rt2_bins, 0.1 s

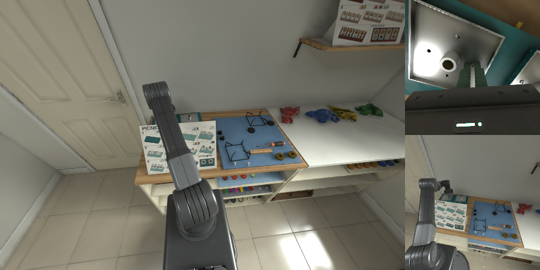R 763 162 70, 0 0 -100, 51 -86 0, 7. Base. Head -6 46. Camera -86 -7 759, 69 -8 -72, -11 -99 0

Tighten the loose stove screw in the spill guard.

0 128 128 128 129 128 127 203 128 128 128 128 128
